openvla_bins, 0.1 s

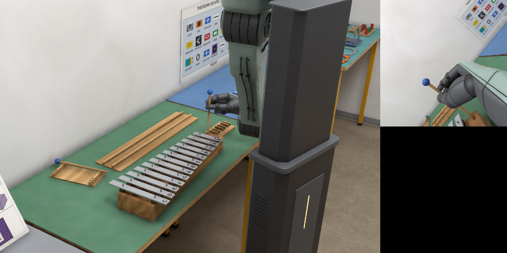R 80 -83 1991, -92 14 -37, -39 -47 79, 3, tips 20 43 149, 30 66 150, 8 65 150, -13 51 67. Base. Camera 994, 3 -90 -44

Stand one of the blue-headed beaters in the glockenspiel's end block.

128 132 130 128 128 128 0 128 128 128 128 128 128 128 128 128 128 128 128 128 128 128
